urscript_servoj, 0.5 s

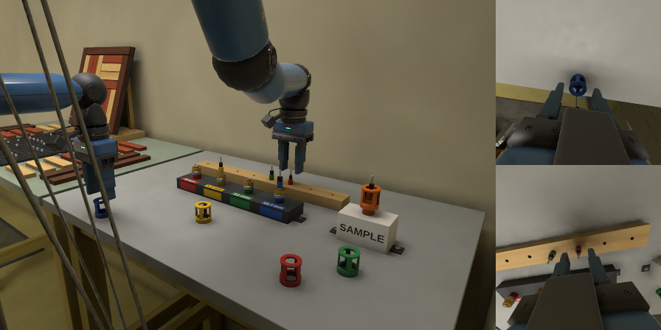R joints -16 30 58 0 -88 16, 591 -73 926, 0 0 -100, 0 -100 0, 37. L joints -8 -36 125 0 -89 7, 211 198 910, 0 0 -100, -1 -100 0, 54. Torso joints 830. Base. Camera -167 -515 1203, 76 58 -30, 61 -79 0
servoj([-0.2725, 0.5237, 1.0111, -0.0013, -1.5326, 0.2748]) # right
rq_move(156) # right
servoj([-0.1363, -0.6313, 2.1748, 0.0002, -1.5465, 0.1295]) # left
rq_move(108) # left
set_torso([0.830])
set_base([0.000, 0.000, 0.0000])

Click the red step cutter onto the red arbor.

servoj([-0.2729, 0.5284, 0.9766, -0.0012, -1.5021, 0.2754]) # right
